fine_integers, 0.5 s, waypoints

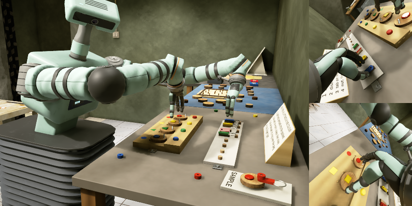R 504 71 858, -1 0 -100, 3 100 0, 81, tips 12 -10 103, 20 89 104, 5 88 105. L 692 174 850, 0 0 -100, 0 100 0, 25, tips 13 -20 105, 20 -58 105, 5 -58 105. Base. Camera 776 -846 1118, -35 91 -23, 93 37 1
50441,7069,85787,-409,-31349,65,8060,1234,-973,10308,1961,8873,10427,494,8828,10522,69243,17423,84981,53,-31369,-22,2514,1318,-2024,10457,2006,-5775,10536,541,-5823,10484,0,0,0

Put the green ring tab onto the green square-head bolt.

52026,6564,87530,-469,-31325,50,6360,1231,497,10410,1977,7548,10527,504,7879,10503,69235,17358,84939,303,-31374,-15,2620,1301,-2034,10410,2005,-5800,10546,544,-5820,10534,43,-74,-7
